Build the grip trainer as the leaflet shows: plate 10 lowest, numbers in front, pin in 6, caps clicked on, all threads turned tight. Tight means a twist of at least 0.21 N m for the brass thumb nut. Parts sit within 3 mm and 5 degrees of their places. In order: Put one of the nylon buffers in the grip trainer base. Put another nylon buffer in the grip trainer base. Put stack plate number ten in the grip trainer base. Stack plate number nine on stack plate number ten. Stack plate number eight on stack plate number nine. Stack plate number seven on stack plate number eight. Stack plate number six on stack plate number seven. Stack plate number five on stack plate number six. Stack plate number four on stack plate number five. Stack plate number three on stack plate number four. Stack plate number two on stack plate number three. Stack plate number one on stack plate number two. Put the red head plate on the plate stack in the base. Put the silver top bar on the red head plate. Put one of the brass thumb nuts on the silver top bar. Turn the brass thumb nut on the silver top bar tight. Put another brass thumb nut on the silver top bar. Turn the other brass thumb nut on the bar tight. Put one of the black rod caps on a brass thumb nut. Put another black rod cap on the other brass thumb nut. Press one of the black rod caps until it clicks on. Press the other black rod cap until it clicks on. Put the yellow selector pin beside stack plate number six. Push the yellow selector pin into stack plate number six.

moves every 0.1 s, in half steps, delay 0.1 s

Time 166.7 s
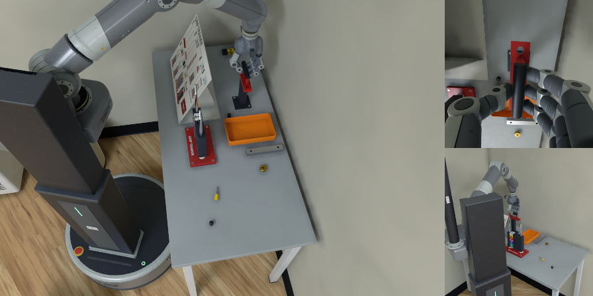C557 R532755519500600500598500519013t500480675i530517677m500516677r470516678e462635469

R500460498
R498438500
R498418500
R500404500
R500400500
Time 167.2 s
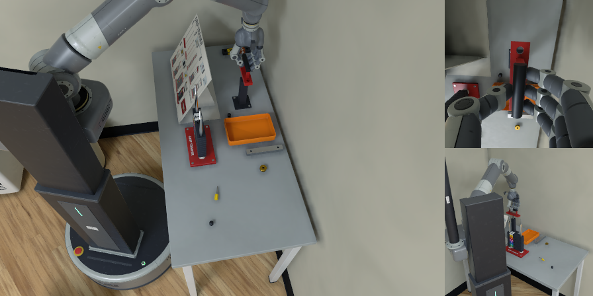C557 R532740519500600500598500519013t500481675i530517677m500516677r470516678e458627467

R498402498
R497404496
R494408491
R478424474
R462442453
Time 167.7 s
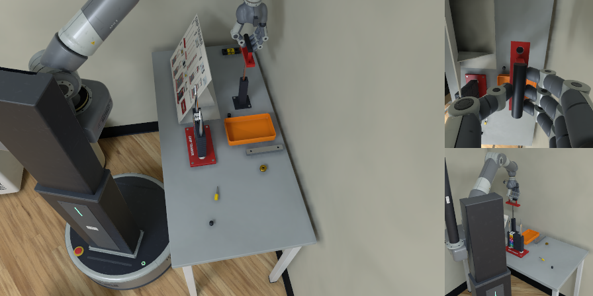C557 R531715517500600501598500519013t500481675i530517677m500516677r470516678e451616463

R445460429
R431474412e443426438
R425486403
R427488400
R427490400
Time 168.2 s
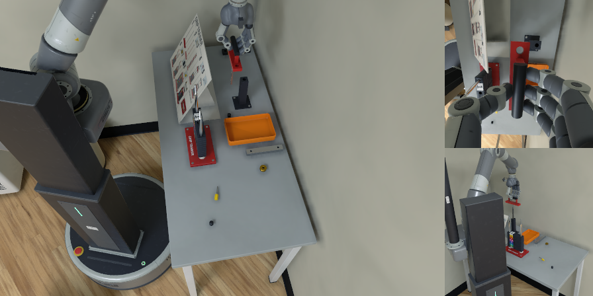C557 R514708495501600501598499519013t500481675i530517677m500516677r470516678e434596447

R427492400
R429496398
R431498400
R436506407
R442512416
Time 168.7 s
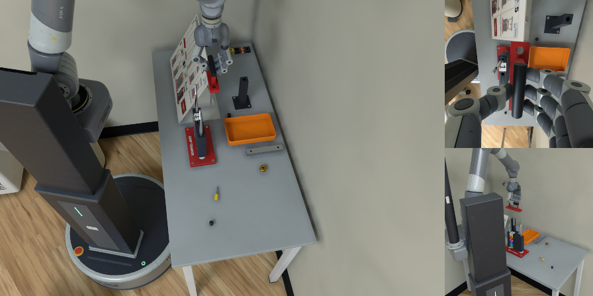C557 R495708467501600501598499519013t500481675i530517677m500516677r470516678e414586435

R457510437
R472506461
R488502482
R497498495
hold
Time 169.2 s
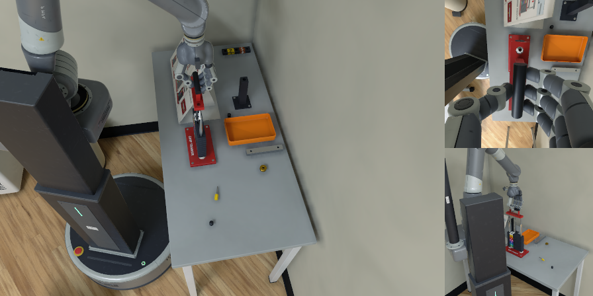C557 R486711455500600501598500519013t500481675i530517677m500516677r470516678e408584432

hold
R500500498500498498500
R500504498502498498500
R500510498502500498500
R500516498502500498500
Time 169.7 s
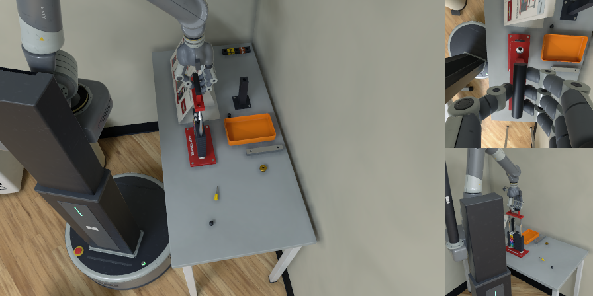C557 R486712455501600501598499520013t500481675i530517677m500516678r470516678e409584432

R500520500502498498500t500527487r500484493
R500522500
R498528500
R498536500
R498540500
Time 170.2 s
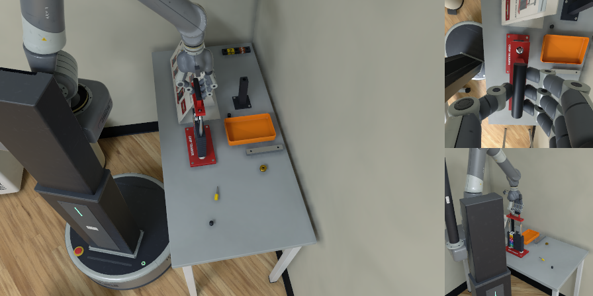C557 R486720455502600502598497521013t500481675i530517677m500516678r470516678e414586433

R500542500
R500552500
R500564500e552520506
R500574500e560526506
R500578498
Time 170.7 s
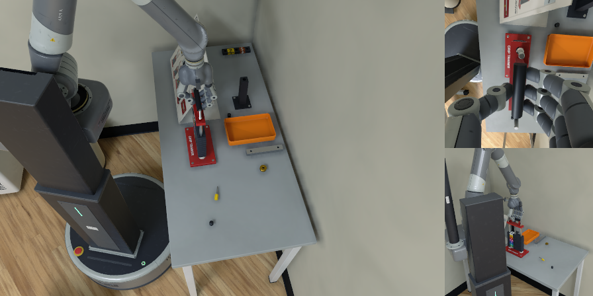C557 R486736455502600501598498521013t500481675i530517678m500516678r470516678e427591436

R498566498
R498548500
R498528500
R500516500t500520491i500487495m500488495r500488495
R500506500t500507498i500496499m500496499r500496499
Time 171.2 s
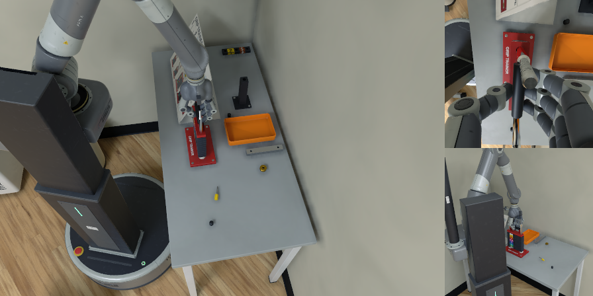C557 R486752455502600502598497521013t500480675i530517678m500516678r470516678e438597439

Rt500499500i500501500m500501500r500501500
Rt500498500i500502500m500502500r500502500
Rt500497500i500503500m500503500r500503500
Rt500496500i500504500m500504500r500504500
Rt500489500i500510500m500510500r500511500
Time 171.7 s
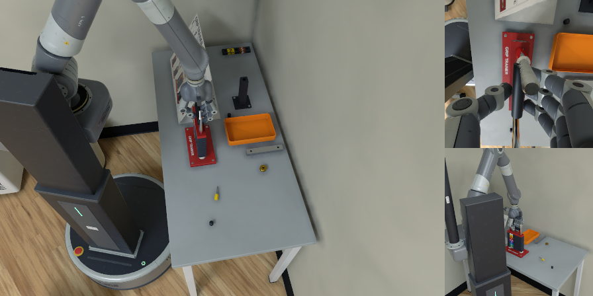C557 R486752455502600502598497521020t500477675i530520678m500520678r470519678e438597439

Rt500492500
Rm500507500
R498502498
hold
R500500500i500501500m500501500
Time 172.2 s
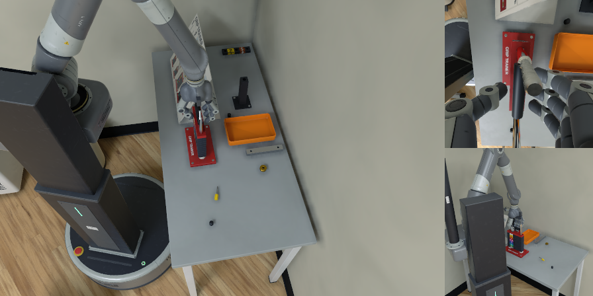C557 R486752455502600502598497521037t500469675i530529678m500529678r470529678e438597439

hold
hold
R500486500
R502470500500504500500t500499500
R514452499500516500500t500503500i500498500m500498500r500498500
R530444498500530500500t500501500i500499500m500499500r500499500
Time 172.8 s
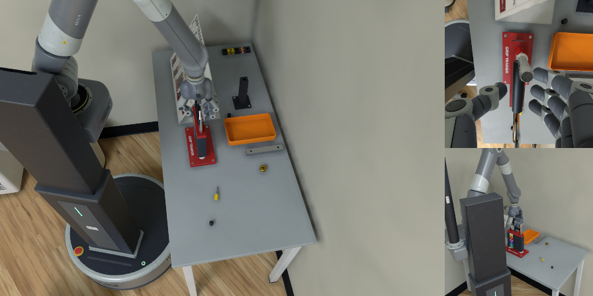C557 R487746455503600502599497515037t500469675i530529678m500529678r470529678e433594438

R555460497500552502500t500505499i500498499m500497499r500497499
R577488499498572502500t500499500i500501500m500501500r500500501
R592528500498584502500t500499500i500500501m500500501r500500501
R596558501500588502500i500500501
R596576501500588500500t500499501
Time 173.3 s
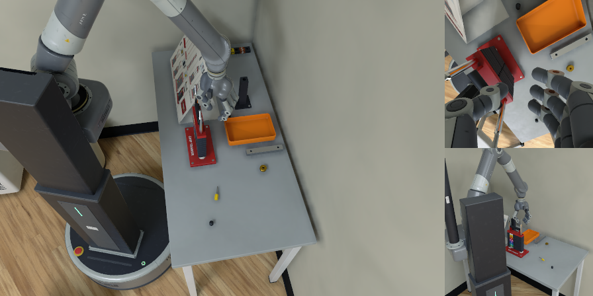C557 R508747454501600500586499449035t500470675i530529678m500529678r470528679e444603446

R598582499500584500500e585590538
R597586497500570500500e583596526
R596586491502556498500m500500499r500500499
R596588489502544498500
R595590487502532498500
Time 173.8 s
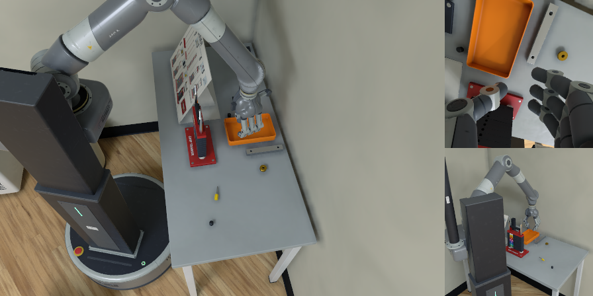C557 R535770453499600500540500408035t500469676i530528678m500528678r470528678e467631454

R593586485499526496500
R583580485499524496500
R561560490502518498500
R541540492502512498500
R522518496501506496500
